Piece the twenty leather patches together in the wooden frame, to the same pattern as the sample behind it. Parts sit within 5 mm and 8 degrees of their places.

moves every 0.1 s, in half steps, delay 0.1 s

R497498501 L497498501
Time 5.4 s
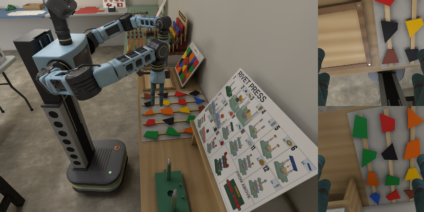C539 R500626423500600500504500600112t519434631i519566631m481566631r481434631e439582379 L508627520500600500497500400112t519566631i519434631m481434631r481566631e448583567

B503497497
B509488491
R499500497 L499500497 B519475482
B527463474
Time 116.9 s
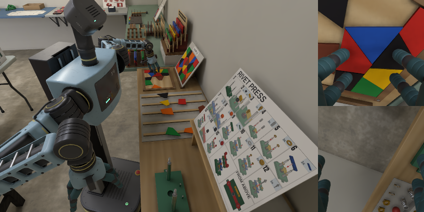C539 R458630312500600500586500550112t519434631i519566631m481566631r481434631e390608302 L491677580521597512450500587053t518534631i519466631m481466631r481534631e415608537

L553490366495512511500e521494512
L558496350494516513500e536494518
L558502344492518514500
L556504343491520516500
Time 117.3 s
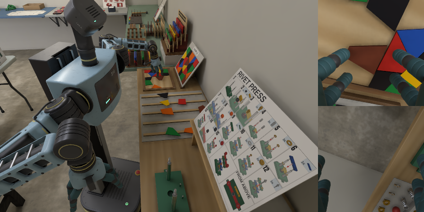C539 R458630312500600500586500550112t519434631i519566631m481566631r481434631e390608302 L499675561516598509455499589052t518535631i519466631m481466631r481534631e417607538

L556504343490520517500
L554504343492522518500e602502532
L553502342492524518500
L553500342492524518500
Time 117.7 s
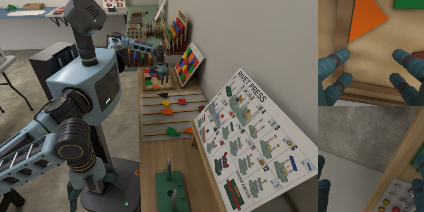C539 R458630312500600500586500550112t519434631i519566631m481566631r481434631e390608302 L507675539509600504464499593052t518535631i519466631m481466631r481534631e430605543

L552498344493524521500
L550500343493524521500
L549498345493522521500
L549498345496522520500
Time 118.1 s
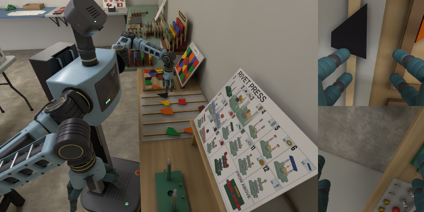C539 R458630312500600500586500550112t519434631i519566631m481566631r481434631e390609302 L517675510496600500478499598052t518535631i519466631m481466631r481534631e453605546

L549496345496522518500
L547496344496520518500e663492428
L547496344497518516500e653490412
L547496344496516514500e641490399
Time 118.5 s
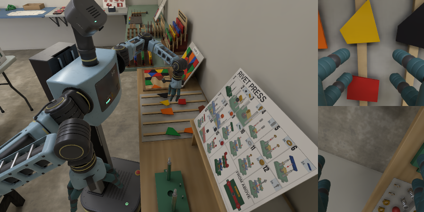C539 R458630312500600500586501550112t519434631i519566631m481566631r481434631e390609302 L524675488486599500489499599052t518535631i519466631m481466631r481534631e481604539

L546496343497514512500e627494386
L546496343497512507500
L546496343498508505500
L544498342
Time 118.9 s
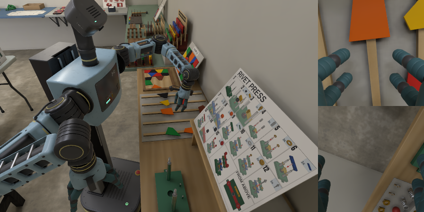C539 R458630312499600500586501550112t519434631i519566631m481566631r481434631e390609302 L532675460477597501499499600052t518535631i519466631m481466631r481534631e503603521

L539500342
L532502354
L522506372
L513510407
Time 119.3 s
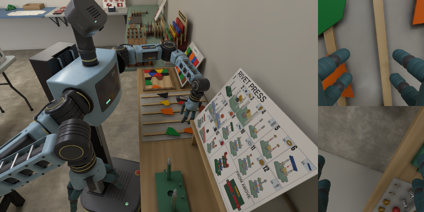C539 R458630311499600500586501550112t519434631i519566631m481566631r481434631e390609302 L539675435475597501501499600052t518535631i519466631m481466631r481534631e515605499

L504512441
L501510472
L500506491
hold
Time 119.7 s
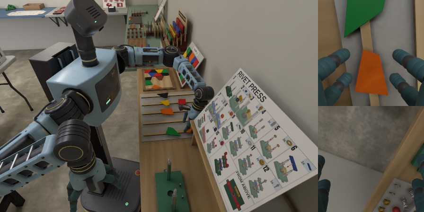C539 R458630311499600500586500550112t519434631i519566631m481566631r481434631e390609302 L541677422476597501501499600052t518535631i519466631m481466631r481534631e517607487

hold
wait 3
L500498504
hold
hold
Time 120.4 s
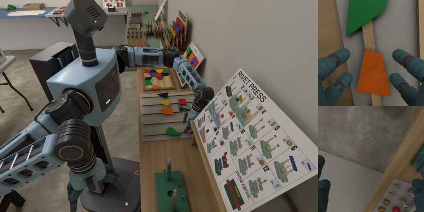C539 R458630311499600500586500550112t519434631i519566631m481566631r481434631e390609302 L541677421476597500501500600052t518535631i519466631m481466631r481534631e517607487

L498500504
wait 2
L500504504t500498500i500503500m500503500r500497500
L502510505t500496499i500506499m500506499r500494499
L502516505t500499500i500502500m500502500r500498500
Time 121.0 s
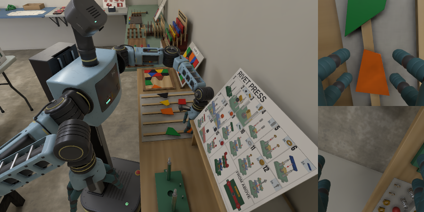C539 R458630311499600500586500550112t519434631i519566631m481566631r481434631e390609302 L541677422476597500501500600052t518534631i519466631m481467631r481534631e517607487

L500518504t500496500i500505499m500506499r500495499
Lt500490500i500510500m500510500r500491500
Lt500488500i500511500m500512500r500489500
L497500503t500488500i500511500m500511500r500489500
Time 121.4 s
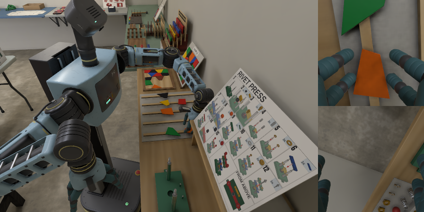C539 R458630311499600500586500550112t519434631i519566631m481566631r481434631e390609302 L541680422476597500501500600039t518528631i519473631m481473631r481528630e517608487

L495500502t500499500i500502500m500503500r500498500
Lt500498499i500504499m500505498r500496499
L495500502m500505498
hold
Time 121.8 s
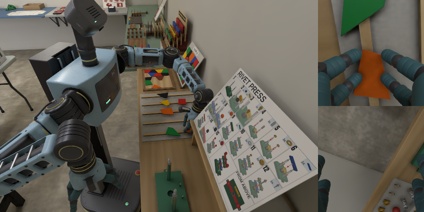C539 R458630311499600500586500550112t519434631i519566631m481566631r481434631e390609302 L541680422476597500501500600023t518520631i519481630m481480631r481521631e517608487

L497496503
L497486503
L495474511
L483470538500504500500
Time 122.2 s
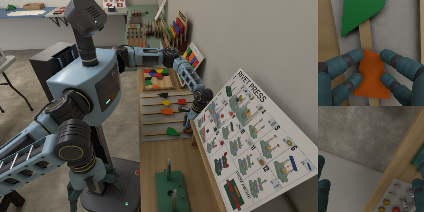C539 R458630311499600500586500550112t519434631i519566631m481566631r481434631e390609302 L541680423476597500501500600019t518518630i519483630m481481631r481521631e517608487

L468470571500508500500
L452480608500516500500
L441488633500522500500
L434494648500526500500e442482632
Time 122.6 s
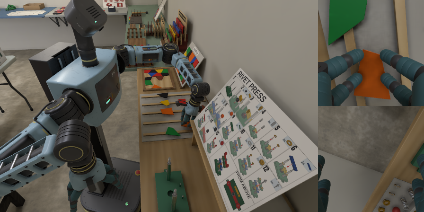C539 R458630311499600500586500550112t519434631i519566631m481566631r481434631e390609302 L537675431477597501505500600019t518518630i519483630m481481631r481521631e515605498

L432496654501530503500
L431498655501534503500
L430500657501536503500
L430500657501538503500
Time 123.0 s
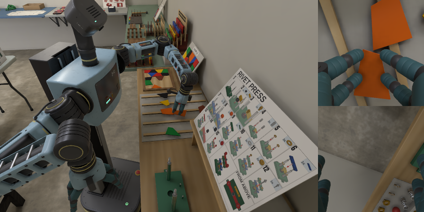C539 R458630312500600500586500550112t519434631i519566631m481566631r481434631e390609302 L528674452478597504518500598019t518518630i519483630m481481631r481521631e504603519

L430500657504540502500
L431500655504542502500
L433500656502544501500
L433500656502544501500
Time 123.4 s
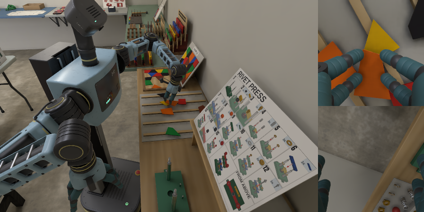C539 R458630312499600500586500550112t519434631i519566631m481566631r481434631e390609302 L516674481479597509541500591019t518518630i519483630m481481631r481521631e484604537

L433500656502544501500
L433500656504544502500e331514526
L433500656504544502500
L433500656504544502500
